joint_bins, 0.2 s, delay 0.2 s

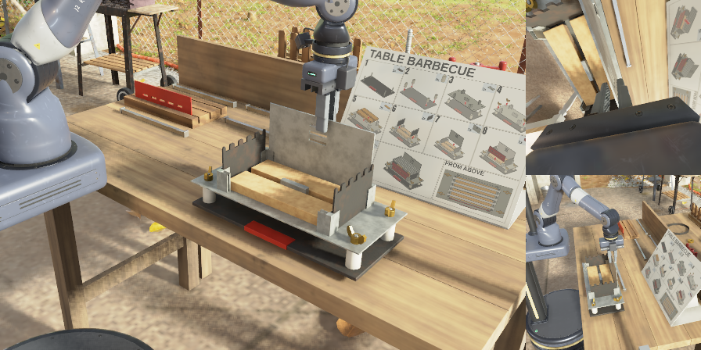R joints 54 49 57 0 74 -143, 398 -458 199, 0 1 -100, 100 0 0, 16. Torso joints 533. Base. Camera -437 -985 582, 69 56 -45, 64 -77 2

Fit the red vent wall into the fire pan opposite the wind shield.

122 118 135 128 131 134 58 128 128 128 128
